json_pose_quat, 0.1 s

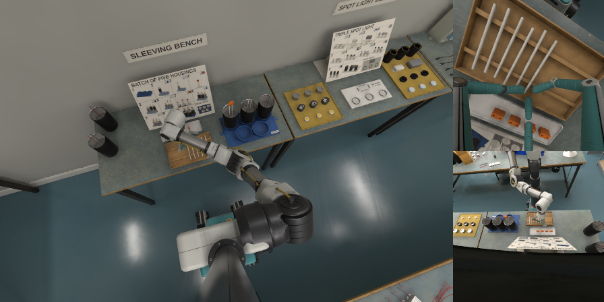R 572 98 8, 0 0 -100, -4 100 0, 17, tips 0 -15 167, 13 7 167, -13 8 167. Base. Camera 36 -15 1158, 35 -9 -93, -24 -97 0
{"arm": {"position": [0.572, 0.098, 0.008], "rotation": [0.002, 0.020, -1.000, 0.000], "gripper": 0.017, "thumb": [0.000, -0.015, 0.167], "index": [0.013, 0.007, 0.167], "middle": [-0.013, 0.008, 0.167]}, "base": [0.000, 0.000, 0.000]}

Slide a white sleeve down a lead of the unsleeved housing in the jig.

{"arm": {"position": [0.571, 0.098, 0.005], "rotation": [-0.001, 0.020, -1.000, -0.002], "thumb": [0.000, -0.014, 0.167], "middle": [-0.012, 0.007, 0.167]}}
